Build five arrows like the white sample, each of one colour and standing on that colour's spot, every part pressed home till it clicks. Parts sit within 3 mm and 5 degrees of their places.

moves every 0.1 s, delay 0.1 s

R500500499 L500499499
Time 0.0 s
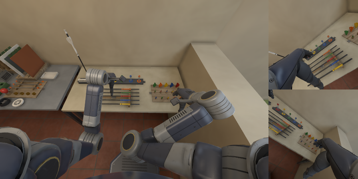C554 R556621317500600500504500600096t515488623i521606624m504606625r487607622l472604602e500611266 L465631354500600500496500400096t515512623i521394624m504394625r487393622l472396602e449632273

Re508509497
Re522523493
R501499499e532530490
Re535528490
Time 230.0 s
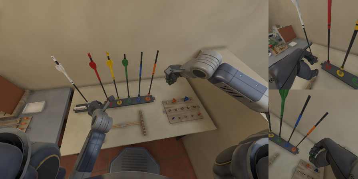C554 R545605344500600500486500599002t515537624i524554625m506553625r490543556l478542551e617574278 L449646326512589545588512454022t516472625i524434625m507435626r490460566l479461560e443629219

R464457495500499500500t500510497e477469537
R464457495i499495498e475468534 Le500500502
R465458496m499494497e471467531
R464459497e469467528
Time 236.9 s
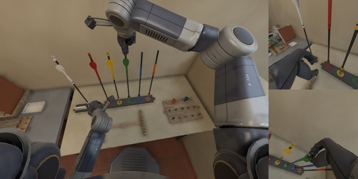C554 R488575363504600503496497600003t515536624i524554625m506553625r490542558l478541553e562542317 L449646326512589545588511454022t516472625i524434625m507435626r490460566l479461560e443629219

R501500499500501500500t500499500i500501500m500501500r500501498l500501499
Rt500498500i500502500m500502500
R500500498500500500500t500497500i500504500m500504500
Rt500496500i500505500m500505500
R500501499t500489500i500513500m500515500r500499502l501498502
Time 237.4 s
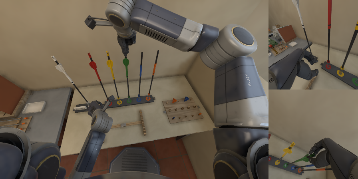C554 R488575363504600503496497600007t515534624i524556625m506555625r490543556l478542551e562542317 L449646326512589545588511454022t516472625i524434625m507435626r490460566l479461560e443629219

R501506499499502502500t500491500m500513500r500498506l500499503
R501511499498503503500t500494500r500499504l501498506
R501512499498503503500r500499503l500499504
R500510499499503502500r500498504l500500503
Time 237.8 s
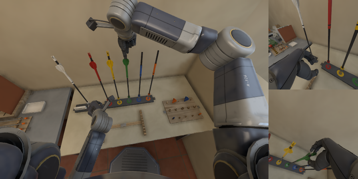C554 R488578363501600501499499600030t515525624i524569625m506569625r490541561l478540556e563545318 L449646326512589545588511454022t516472625i524434625m507435626r490460566l479461560e443629219

R500506498l500500502
R500502498
Rr500500502
Rl501500501
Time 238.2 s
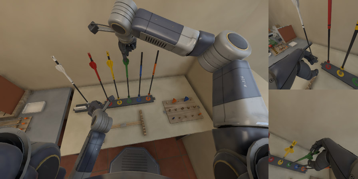C554 R488581363500600501501499600030t515524625i524569625m506570625r490539564l478540558e563546318 L449646326512589545588511454022t516472625i524434625m507435626r490460566l479461560e443629219

Rt500505500i500495500m500496500r500501501l501499501
R500501501499500500500t500512500i500488500m500488500r500501501
R500503502
R500504501t500504499i499498499m500499499r500501500
R500502501t500504499i499498499m500499499r500500498l500500499
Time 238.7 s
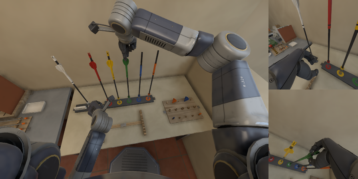C554 R488582364500600499501501600012t515533625i524560626m506560625r490540566l479539559e562547318 L449646326512589545588511454022t516472625i524434625m507435626r490460566l479461560e443629219

R501501500t500501500i500498500m500499500r500500499l500501500
R501500499t500502500i500496500r500500499l500500499
Rr500500499l500500499
Rm500498500r500500498l500500498
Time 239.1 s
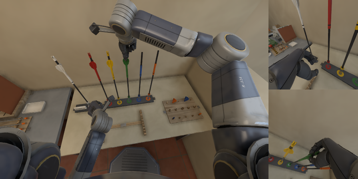C554 R488582364500600500501500600008t515536624i524558625m506559625r490540565l479539559e562547318 L449646326512589545588511454022t516472625i524434625m507435626r490460566l479461560e443629219

R500499497500496500500t500502500e504498499
R500499496500492500500e509498498
R501499496500491500500t500503499r500501499e509503499
R501499497500492500500i500498500e508504499
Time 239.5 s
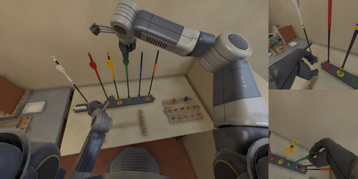C554 R488582364500600499495501600007t515536625i524557625m506558625r490540563l478539557e564547318 L449646326512589545588511454022t516472625i524434625m507435626r490460566l479461560e443629219

R500500498500495501500
Rm500498499
hold
hold
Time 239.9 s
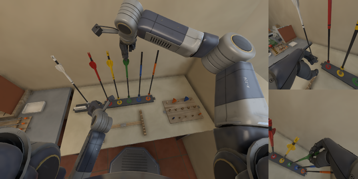C554 R488582363500600499488501599006t515536624i524557626m506558625r490541562l478539557e566548318 L449646326512589545588511454022t516472625i524434625m507435626r490460566l479461560e443629219

R501499498500502500500
R501499498500503500500
hold
hold
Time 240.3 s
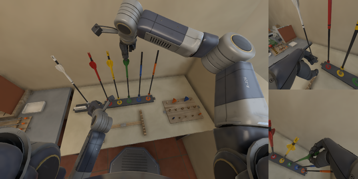C554 R488582363499600499490501599006t515536624i524556626m506558625r490541562l478539557e566547318 L449646326512589545588511454022t516472625i524434625m507435626r490460566l479461560e443629219

R501499498500501500500t500502500m500499500
Rt500501500i500499500m500499500
R500500499t500499500i500501500m500501500
R500498499t500498500i500503500m500502500
R500489499500499500500t500497500i500504500m500504500
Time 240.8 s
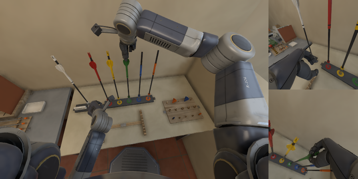C554 R488582363500600499491501600007t515535624i524556626m506558625r490541562l478539557e566547318 L449646326512589545588511454022t516472625i524434625m507435626r490460566l479461560e443629219

R500478499501498500500t500495500i500505500m500505500
R500467499501497500500t500491500i500511500m500509500r500500502l500500501
R502460498500496500500l500500502e497480496
R505464494r500500502e501481495
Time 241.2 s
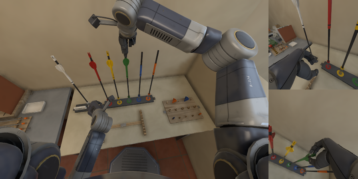C554 R488573363500600500488500599018t515530624i524563626m506564625r490541563l478539557e565544317 L449646326512589545588511454022t516472625i524434625m507435626r490460566l479461560e443629219

R511474489500498500500r500500502e508487495
R522486482l501500501
R533496475m500501500r500499501
R541502471
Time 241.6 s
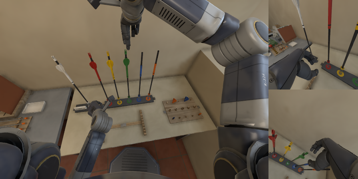C554 R493562359500600500485500599029t515525624i524570626m506569625r490541565l478539559e570538315 L449646326512589545588511454022t516472625i524434625m507435626r490460566l479461560e444629219

R545506471e545508484
R547513475e546511480
R547518480
R546524488
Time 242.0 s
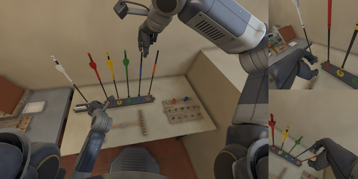C554 R514566346499600500485500599030t515525624i524570626m506570625r490540566l479539559e593544305 L449646326512589545588511454022t516472625i524434625m507435626r490460566l479461560e443629219

R545529495
R542533500e535529472
R540535504
R538536507
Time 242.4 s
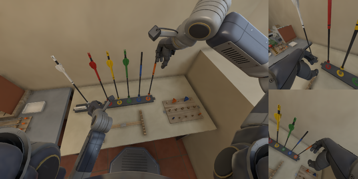C554 R533579345499600500485500599030t515525624i524570626m506570625r490540566l479539559e609558293 L449646326512589545588511454022t516472625i524434625m507435626r490460566l479461560e443629219

R538537508
R538537508
R537537508e515527468
R537536508e512523469
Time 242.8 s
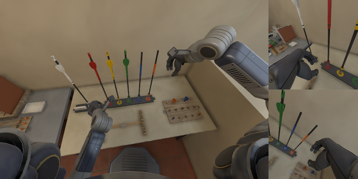C554 R551596349499600499485501599030t515525624i524570626m506570625r490540566l479539559e617572279 L449646326512589545588511454022t516472625i524434625m507435626r490460566l479461560e443629219

R538536508
R538537509
R537537509
R537536508e501517478
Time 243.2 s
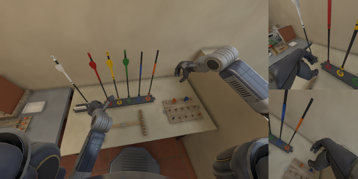C554 R565610353499600499485501599030t515525624i524570626m506570625r490540566l479539559e619580270 L449645326512589545588511454022t516472625i524434625m507435626r490460566l479461560e443629219

R537536508
R536537508
R535538508
R535539509
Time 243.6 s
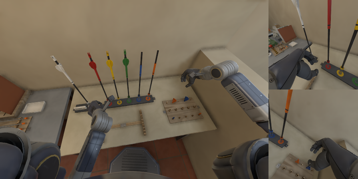C554 R582627357499600499485501599030t515525624i524570626m506570625r490540566l479539559e619589261 L449646326512589545588512454022t516472625i524434625m507435626r490460566l479461560e443629219

R534540508e495512495
R532541508e495511499
R530541508e492513503
R527543508e490514507
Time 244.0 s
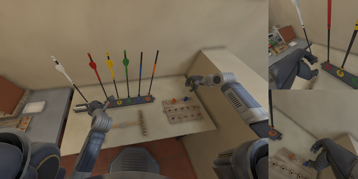C554 R597645361499600499485501599030t515525624i524570626m506570625r490540566l479539559e617595259 L449646326512589545588512454022t516472625i524434625m507435626r490460566l479461560e443629219

R526543508e490513509
R519542506
R512538503
R505530501
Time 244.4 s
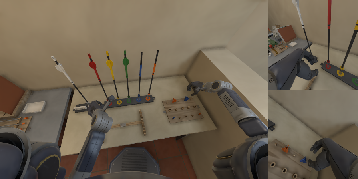C554 R608665364499600499485501599030t515525624i524570626m506570625r490540566l479539559e612601263 L448646326512589545588512454022t516472625i524434625m507435626r490460566l479461560e443629219

R501520500
R499510499
hold
hold
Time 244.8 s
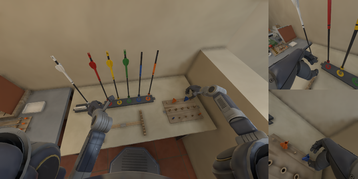C554 R610675365499600500485500599030t515525624i524570626m506570625r490540566l479539559e608605265 L449646326512589545588512454022t516472625i524434625m507435626r490460566l479461560e443629219

hold
hold
hold
R498498500
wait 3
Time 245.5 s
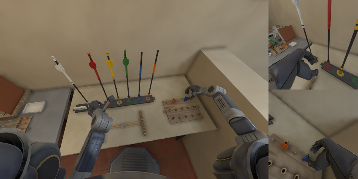C554 R610675365500600500485500599030t515525624i524570626m506570625r490540566l479539559e608605265 L449646326512589545588512454022t516472625i524434625m507435626r490460566l479461560e443629219

R500506499
R500513499
R499518499501500499500
R499519499e494505505
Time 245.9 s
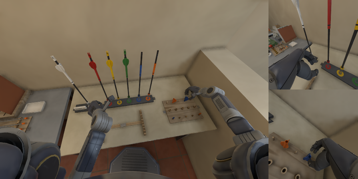C554 R610679365500600500485500599030t515525624i524570626m506570625r490540566l479539559e607606265 L449646326512589545588512454022t516472625i524434625m507435626r490460566l479461560e443629219

R499517499
R500512499
R499506499
hold
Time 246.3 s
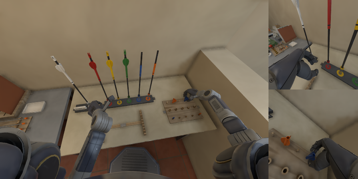C554 R610686365500600500485500599030t515525624i524570626m506570625r490540566l479539559e605609267 L449646326512589545588512454022t516472625i524434625m507435626r490460566l479461560e443629219

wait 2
Rt500505500i500494500m500495500
hold
Rt500505500i500494500m500495500
Rt500504500i500494500m500495500
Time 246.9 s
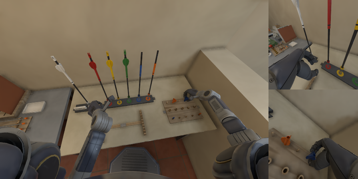C554 R610686365500600500485500599023t515528624i524565626m506566625r490540566l479539559e604609267 L449646326512589545588512454022t516472625i524434625m507435626r490460566l479461560e443629219

Rt500504500i500494500m500495500
Rt500504500i500494500m500495500
Rt500504500i499494500m500495500
Rt500504500i499494500m500495500
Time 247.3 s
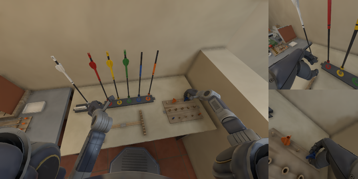C554 R610686365500600500485500599012t515533624i524559626m506560625r490540566l479539559e604609267 L449646326512589545588512454022t516472625i524434625m507435626r490460566l479461560e443629219

Rt500505500i500493500m500495500
Rt501500500i500498499m500495500
Rt501504499i499497498m500499499
Rt501508497i498495497m500498498r500500499l500500499
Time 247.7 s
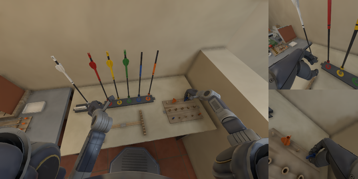C554 R610686365500600500485500599006t515534625i525554627m506556626r490540566l479539559e604609267 L449646326512589545588512454022t516472625i524434625m507435626r490460566l479461560e443629219

Rt501515495i499496497m500497497r500500497l500500497
Rt502511497i500499499
R500494499r500500497
R500485499t502508498i499496498r500500497l501501498
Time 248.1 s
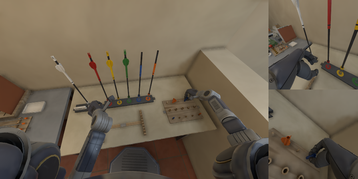C554 R610686365500600500485500599004t515536624i524553626m506557625r490540563l479539557e605609267 L449646326512589545588512454022t516472625i524434625m507435626r490460566l479461560e443629219

R499474499l501501498
R499465499r500500497l501501498
R497460499r500500497l500500498e515484493
R493457497
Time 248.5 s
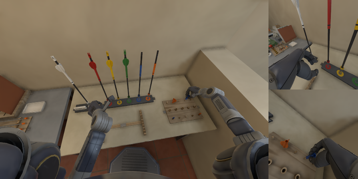C554 R610676365500600501485500599004t515536624i524553626m506556625r490540561l479540555e608606264 L449646326512589545588512454022t516472625i524434625m507435626r490460566l479461560e443629219

R488455495r500501498l500500498
R482454493t501510497m500495498l500501498
R477453492t501511496i498495498e512483493
R475453491i498494498m500494498r499501499e512481496
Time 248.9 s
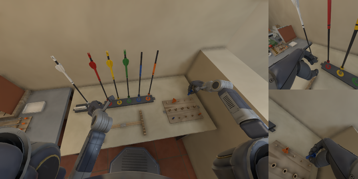C554 R605657363501600501485500599004t515536624i524553626m506556625r491541558l479541552e614599260 L448646326512589545588512454022t516472625i524434625m507435626r490460566l479461560e443629219

R474454491l500501499e510482498
R473454491r499501499
R471455491r500501499
R470456491
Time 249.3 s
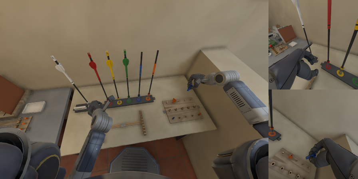C554 R594637359501600501485499599003t515536624i524553626m507556625r490541557l478542551e618592258 L449646326512589545588512454022t516472625i524434625m507435626r490460566l479461560e443629219

R469457491e506479510
R468458491e505477513
R467458491e503478516
R467458491e501477519
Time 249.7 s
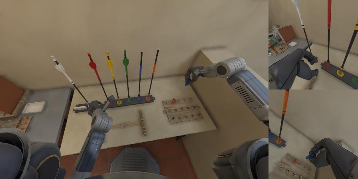C554 R580616355501600501485500599003t515536624i524553626m507556625r490542556l478542551e621581264 L449646326512589545588512454022t516472625i524434625m507435626r490460566l479461560e443629219

R467459491e500476520
R467458491e498475522
R467458491e495473525
R467459491e493471525
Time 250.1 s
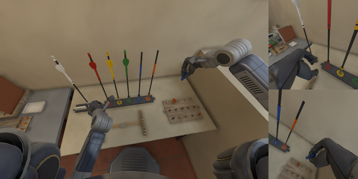C554 R567600352501600501485499599003t515536624i524553626m507556625r490542556l478542551e621573270 L449646326512589545588512454022t516472625i524434625m507435626r490460566l479461560e443629219

R467459491e491470525
R467458490e489468524
R467459491e486467524
R466459492
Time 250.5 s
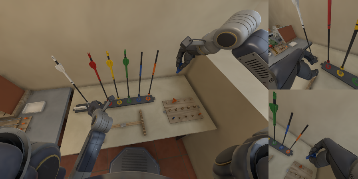C554 R553582348501600501485500599003t515536624i524553626m507556625r490542556l478542551e617559281 L449646326512589545588512454022t516472625i524434625m507435626r490460566l479461560e443629219

R464461496e475475531
R462462501499500501500e469481535
R460468508e464485536
R459474516e460483533
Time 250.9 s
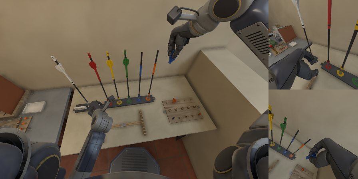C554 R538564347500600500485500599003t515536624i524553626m507556625r490542556l478542551e607547294 L449646326512589545588512454022t516472625i524434625m507435626r490460566l479461560e443629219

R459482524e459482528
R461490530m499493497r500501499e459488525
R466495532e462497522
R471498529
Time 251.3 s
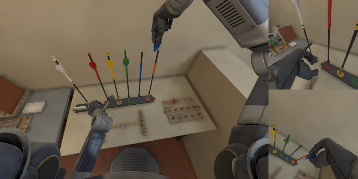C554 R520556357500600499485501599003t515536624i524553626m506556625r490542556l478542551e589541307 L449646326512589545588512454022t516472625i524434625m507435626r490460566l479461560e443629219

R479501521
R488506511
R495507504501500500500
R499504501
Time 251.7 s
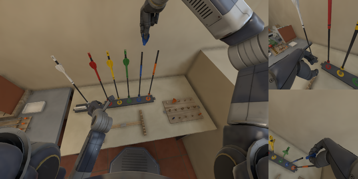C554 R510556367500600499485501599003t515536624i524553626m506556625r490543556l478542551e579540312 L449646326512589545588511454022t516472625i524434625m507435626r490460566l479461560e443629219

hold
hold
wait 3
R501500498
hold
